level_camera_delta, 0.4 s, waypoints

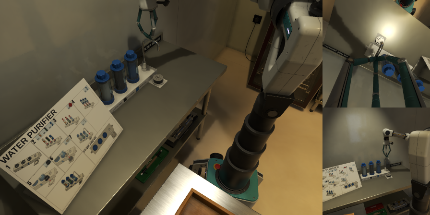R -57 615 1023, 0 100 0, -59 0 -81, 0, tips 0 -6 198, 6 2 196, -4 0 196. Base. Camera 884, 0 74 67, 100 0 0

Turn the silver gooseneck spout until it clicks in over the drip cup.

R500491498500500500501t500493501i506505504m492506504 B500500500
